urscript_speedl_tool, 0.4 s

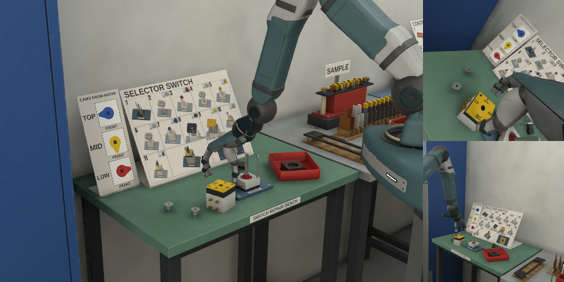R 29 665 1485, 1 100 0, -82 1 58, 70, tips 15 4 124, 24 89 125, 6 89 125. Base. Camera 757, 0 36 93, 100 0 0

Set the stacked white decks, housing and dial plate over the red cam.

speedl(in_tool([0.001, -0.001, 0.025, 0.00, 0.00, 0.00]), a=5)
rq_move(70)
set_thumb([0.000, 0.000, 0.000])
set_index([0.000, 0.000, 0.000])
set_middle([0.000, 0.000, 0.000])
set_base([0.000, 0.000, 0.000])
